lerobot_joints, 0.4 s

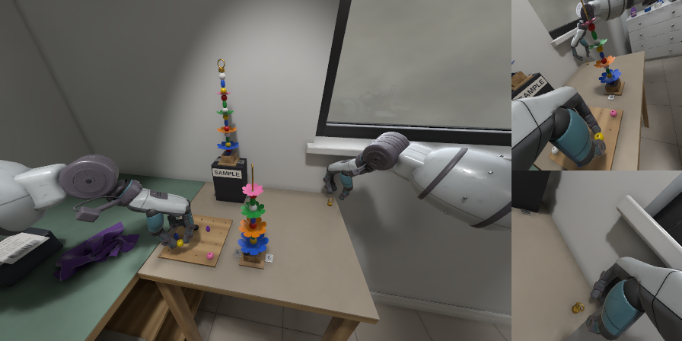R joints 110 50 -71 99 63 -65 17, 852 -208 861, 7 -12 -99, 86 50 1, 32, tips 21 32 153, 34 84 154, 9 84 154. L joints 101 86 -67 131 100 -54 -7, 538 278 866, -10 -9 -99, -63 77 0, 4, tips 22 -41 152, 24 -74 154, 9 -56 79. Torso joints 294. Base. Head 10 30. Camera 263 16 1268, 85 15 -50, 17 -99 0
{"right_j1.pos": 110.1, "right_j2.pos": 49.8, "right_j3.pos": -71.0, "right_j4.pos": 99.1, "right_j5.pos": 63.3, "right_j6.pos": -64.8, "right_j7.pos": 16.9, "right_grip.pos": 27, "right_thumb_x.pos": 21.5, "right_thumb_y.pos": 32.1, "right_thumb_z.pos": 152.9, "right_index_x.pos": 33.6, "right_index_y.pos": 84.2, "right_index_z.pos": 154.5, "right_middle_x.pos": 8.7, "right_middle_y.pos": 84.1, "right_middle_z.pos": 154.3, "left_j1.pos": 101.0, "left_j2.pos": 85.6, "left_j3.pos": -67.2, "left_j4.pos": 130.8, "left_j5.pos": 99.7, "left_j6.pos": -53.8, "left_j7.pos": -7.2, "left_grip.pos": 3, "left_thumb_x.pos": 21.7, "left_thumb_y.pos": -40.9, "left_thumb_z.pos": 152.4, "left_index_x.pos": 24.0, "left_index_y.pos": -73.7, "left_index_z.pos": 154.4, "left_middle_x.pos": 9.0, "left_middle_y.pos": -55.9, "left_middle_z.pos": 78.7, "t1.pos": 293.8, "forward.pos": 0.0, "left.pos": 0.0, "turn_left.pos": 0.0, "pan.pos": 9.8, "tilt.pos": 29.9}

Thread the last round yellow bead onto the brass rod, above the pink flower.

{"right_j1.pos": 110.0, "right_j2.pos": 49.8, "right_j3.pos": -71.1, "right_j4.pos": 99.1, "right_j5.pos": 63.3, "right_j6.pos": -64.7, "right_j7.pos": 16.9, "right_grip.pos": 26, "right_thumb_x.pos": 21.5, "right_thumb_y.pos": 32.1, "right_thumb_z.pos": 153.1, "right_index_x.pos": 33.6, "right_index_y.pos": 84.7, "right_index_z.pos": 154.6, "right_middle_x.pos": 8.7, "right_middle_y.pos": 84.6, "right_middle_z.pos": 154.3, "left_j1.pos": 107.9, "left_j2.pos": 78.4, "left_j3.pos": -60.6, "left_j4.pos": 129.6, "left_j5.pos": 105.6, "left_j6.pos": -65.1, "left_j7.pos": -3.7, "left_grip.pos": 0, "left_thumb_x.pos": 22.4, "left_thumb_y.pos": -51.9, "left_thumb_z.pos": 149.1, "left_index_x.pos": 25.8, "left_index_y.pos": -62.7, "left_index_z.pos": 150.9, "left_middle_x.pos": 9.0, "left_middle_y.pos": -55.9, "left_middle_z.pos": 78.6, "t1.pos": 295.2, "forward.pos": 0.0, "left.pos": -0.1, "turn_left.pos": 0.0, "pan.pos": 9.8, "tilt.pos": 29.9}
